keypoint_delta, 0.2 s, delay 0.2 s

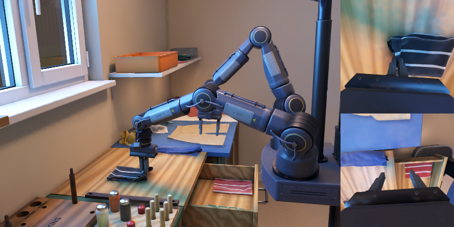R 171 470 1572, -5 100 2, 97 6 -25, 70. L -133 569 1353, -2 100 1, -96 -2 28, 7. Base. Camera 1353, -1 23 97, 100 4 0

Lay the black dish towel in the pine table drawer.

R500500500 L536494515509502497500500499 B500500500
